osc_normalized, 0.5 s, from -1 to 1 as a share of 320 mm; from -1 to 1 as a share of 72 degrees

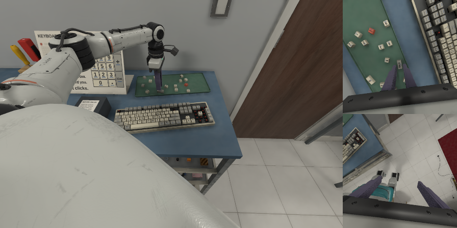R 314 -200 1265, 0 0 -100, 0 -100 0, 128. L 530 489 894, 0 0 -100, -84 -55 0, 23. Base. Head 41 49. Camera 129 52 1338, 50 44 -75, 66 -75 0

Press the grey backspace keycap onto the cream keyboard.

[0.000, 0.000, 0.000, 0.000, 0.000, 0.000, -1.00, 0.007, -0.004, -0.050, 0.005, -0.005, 0.000, 0.64, 0.000, 0.000, 0.000, 0.000, 0.000]
